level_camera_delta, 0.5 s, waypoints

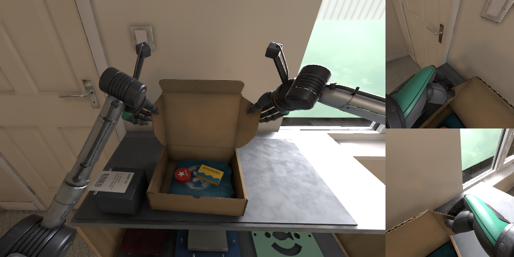R 185 240 469, -50 70 51, 76 7 65, 0, tips 14 39 124, 20 51 124, 4 53 125, -13 54 122, -28 50 110. L -127 241 468, 44 69 57, 86 -13 -50, 0, tips 15 -39 124, 20 -52 125, 4 -52 125, -12 -51 121, -28 -49 109. Base. Camera 1302, 0 55 84, 100 1 0

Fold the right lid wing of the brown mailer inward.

R473501489496542513500t504520492i500492496m500492496r501495498l501499499 L524516469510466486500t502478491i500509497m500505498r500504499l500500500 B500500500
